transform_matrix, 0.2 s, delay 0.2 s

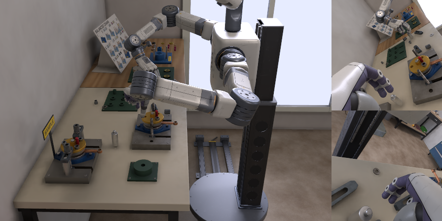R 429 -125 87, -3 3 -100, -78 63 4, 50, tips 15 14 124, 23 80 125, 6 79 125, -10 40 66, -22 39 60. L 413 482 255, 7 -25 -97, -27 93 -26, 31, tips 15 -24 124, 24 -70 126, 6 -70 125, -10 -40 65, -21 -39 59. Camera 279 1551 842, 4 -88 -48, -100 -4 -1
right matrix: -0.628 -0.778 -0.033 0.429 -0.778 0.627 0.026 -0.125 0.000 0.042 -0.999 0.087; gripper: 0.050; thumb: 0.015 0.014 0.124; index: 0.023 0.080 0.125; middle: 0.006 0.079 0.125; ring: -0.010 0.040 0.066; little: -0.022 0.039 0.060
left matrix: -0.961 -0.267 0.075 0.413 -0.277 0.928 -0.248 0.482 -0.003 -0.259 -0.966 0.255; gripper: 0.031; thumb: 0.015 -0.024 0.124; index: 0.024 -0.070 0.126; middle: 0.006 -0.070 0.125; ring: -0.010 -0.040 0.065; little: -0.021 -0.039 0.059

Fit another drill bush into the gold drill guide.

right matrix: -0.506 -0.863 -0.002 0.442 -0.863 0.506 0.002 -0.100 -0.001 0.003 -1.000 0.054; gripper: 0.051; middle: 0.006 0.080 0.125; little: -0.021 0.039 0.060
left matrix: -0.831 -0.529 0.172 0.416 -0.556 0.790 -0.259 0.526 0.001 -0.310 -0.951 0.282; thumb: 0.015 -0.023 0.124; middle: 0.007 -0.070 0.126
